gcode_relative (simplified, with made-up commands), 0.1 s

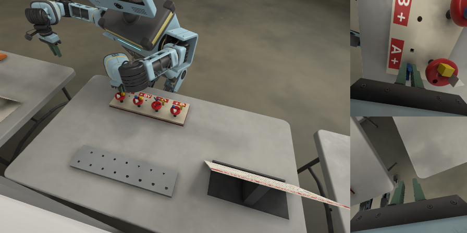R 400 -391 180, 0 -1 -100, 16 -99 1, 22. L 298 13 42, 1 1 -100, 95 33 1, 12. Base. Camera 745 686 788, -52 -33 -79, -59 80 6

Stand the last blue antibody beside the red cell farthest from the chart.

T2 G91 G1 X0.0 Y0.0 Z0.0 A0.0 B0.0 C0.0 S22.0
